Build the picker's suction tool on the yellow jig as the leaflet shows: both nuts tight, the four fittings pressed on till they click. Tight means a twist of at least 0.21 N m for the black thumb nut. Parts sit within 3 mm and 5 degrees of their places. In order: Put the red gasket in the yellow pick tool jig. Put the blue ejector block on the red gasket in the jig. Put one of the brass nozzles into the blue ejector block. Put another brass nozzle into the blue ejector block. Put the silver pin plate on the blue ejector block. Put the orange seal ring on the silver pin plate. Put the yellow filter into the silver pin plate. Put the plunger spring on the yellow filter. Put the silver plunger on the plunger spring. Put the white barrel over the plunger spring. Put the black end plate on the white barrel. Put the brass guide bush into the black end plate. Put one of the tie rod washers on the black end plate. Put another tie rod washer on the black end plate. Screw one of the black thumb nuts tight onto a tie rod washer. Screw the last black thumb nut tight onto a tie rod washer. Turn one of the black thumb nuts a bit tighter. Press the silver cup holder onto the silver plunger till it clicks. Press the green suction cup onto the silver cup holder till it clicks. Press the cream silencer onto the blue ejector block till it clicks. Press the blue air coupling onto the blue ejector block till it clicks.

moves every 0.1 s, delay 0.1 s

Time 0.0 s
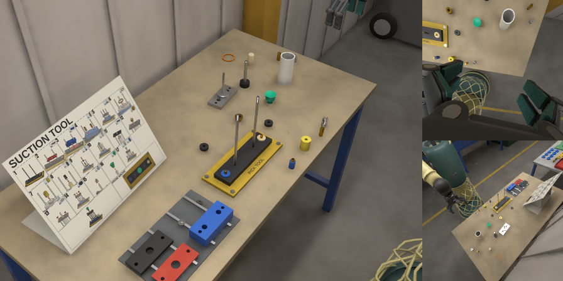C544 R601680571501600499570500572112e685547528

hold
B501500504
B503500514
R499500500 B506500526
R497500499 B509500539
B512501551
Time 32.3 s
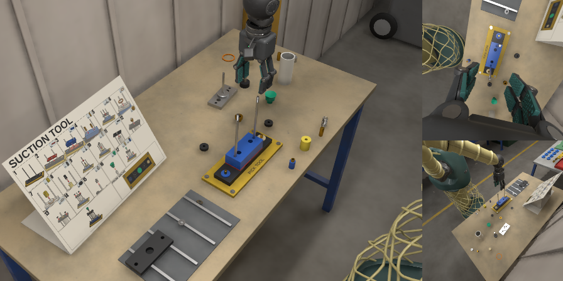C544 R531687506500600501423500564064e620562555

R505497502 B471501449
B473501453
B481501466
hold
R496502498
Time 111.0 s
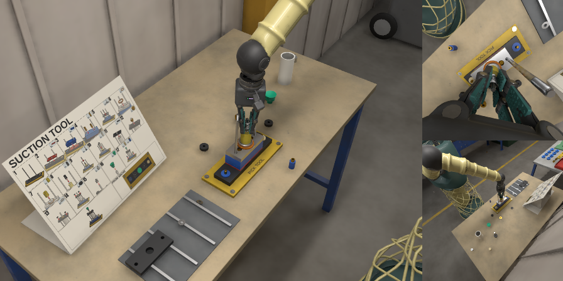C544 R525724500500600500400500504014e605593552

hold
R500500500
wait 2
R500489500
R500476500
R501461499
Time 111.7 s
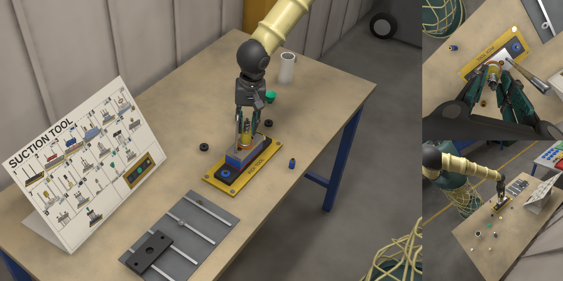C544 R525721500499600500400499504028e607590553

R501453500e519482505
R500449503e521483508
R501454509500500500504
R502471525
R503492541500500499500
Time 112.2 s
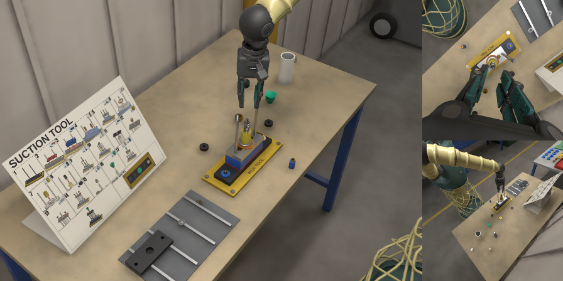C544 R525697503499600500400499504032e618581557

R502507550e515512528
R503513551e514515529
R503515550
R503514549
R503515549
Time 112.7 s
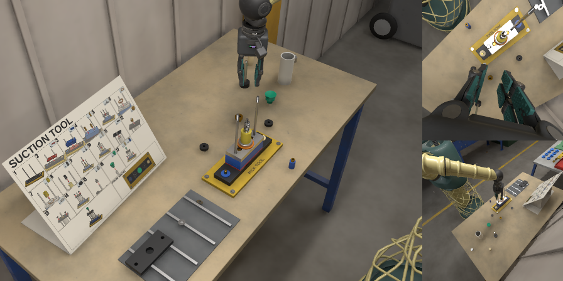C544 R527701530500600499400500504032e626588572

R503514549e513515523
R504514550e513517523
R503514550e512516521
R503515549e511516519
R503514549e511516518
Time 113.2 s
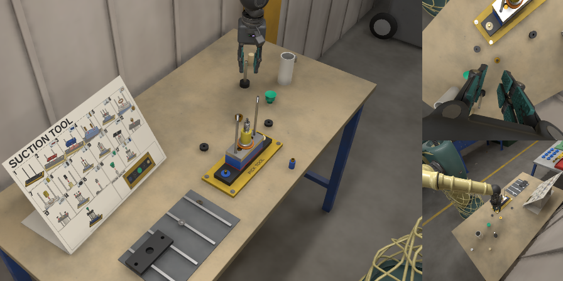C544 R528709557500600499400500504032e633597584

R504514550e510517517
R503514549e509516515
R503516548e507518514
R503519545e505519513
R502524538e501519511
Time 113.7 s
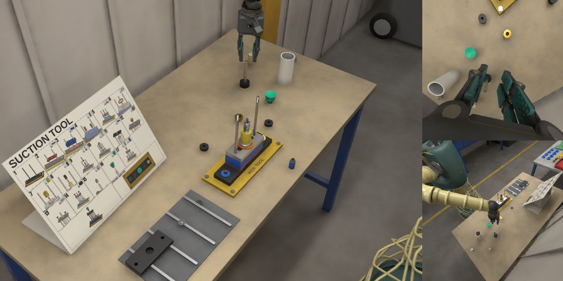C544 R530718584500600499400500504032e638607593

R502527529e498518508
R501524517e496515505
R500517506
R500508500
hold
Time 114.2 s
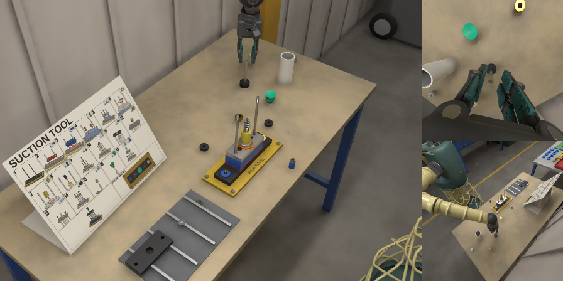C544 R531730596500600499400500504032e637614595

hold
hold
hold
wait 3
R499507500
R499515500
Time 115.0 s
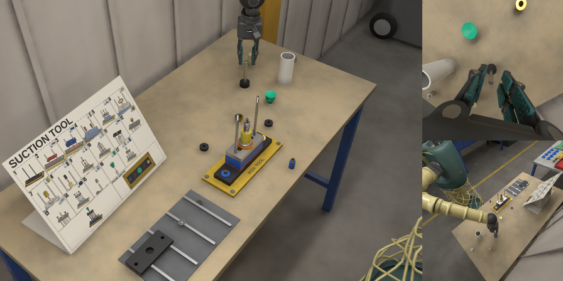C544 R531730595500600500400500504032e636614595

R499521500
R499523500
R500519499
R500512499
R501505499
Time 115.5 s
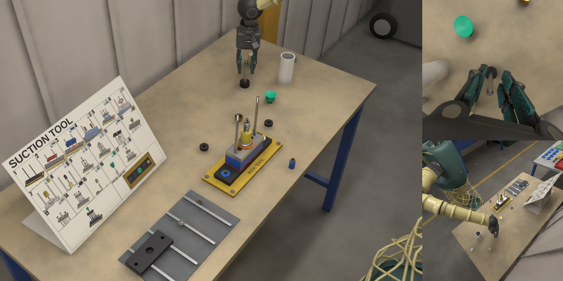C544 R530741596500600500400500504032e632619595

R501502499
hold
hold
R500499500500500500468
hold
hold
